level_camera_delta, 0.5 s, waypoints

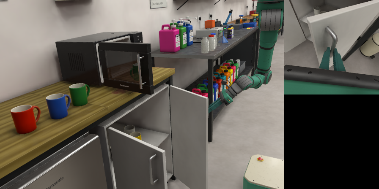R 350 651 1432, -75 65 12, 16 -1 99, 12. Camera 1380, -3 33 94, 100 8 0

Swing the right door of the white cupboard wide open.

R574499597501501506488
